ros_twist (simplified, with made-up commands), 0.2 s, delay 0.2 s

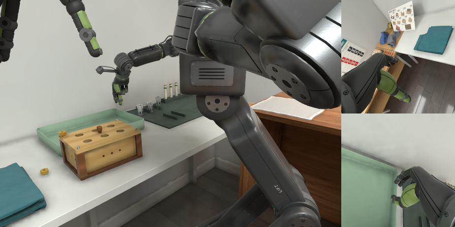R 487 -312 879, 0 0 -100, 61 -79 0, 33, tips 15 23 124, 24 71 125, 7 70 125, -10 41 66, -21 40 59. L 203 481 1174, -1 0 -100, -94 -34 1, 96, tips 15 12 123, 21 -106 124, 4 -106 125, -13 -107 122, -28 -104 102. Base. Camera -26 768 1192, 22 -92 -31, -97 -22 -3

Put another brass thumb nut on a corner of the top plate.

right_twist: {linear: {x: -0.014, y: -0.224, z: -0.039}, angular: {x: 0.00, y: 0.00, z: -0.25}}
right_gripper: {position: 0.033}
right_thumb: {thumb_x: 0.000, thumb_y: 0.000, thumb_z: 0.000}
right_index: {index_x: 0.000, index_y: 0.000, index_z: 0.000}
right_middle: {middle_x: 0.000, middle_y: 0.000, middle_z: 0.000}
right_ring: {ring_x: 0.000, ring_y: 0.000, ring_z: 0.000}
right_little: {little_x: 0.000, little_y: 0.000, little_z: 0.000}
left_twist: {linear: {x: 0.000, y: 0.000, z: 0.000}, angular: {x: 0.00, y: 0.00, z: 0.00}}
left_gripper: {position: 0.096}
left_thumb: {thumb_x: 0.000, thumb_y: 0.000, thumb_z: 0.000}
left_index: {index_x: 0.000, index_y: 0.000, index_z: 0.000}
left_middle: {middle_x: 0.000, middle_y: 0.000, middle_z: 0.000}
left_ring: {ring_x: 0.000, ring_y: 0.000, ring_z: 0.000}
left_little: {little_x: 0.000, little_y: 0.000, little_z: 0.000}
cmd_vel: {linear: {x: 0.000, y: 0.000}, angular: {z: 0.00}}
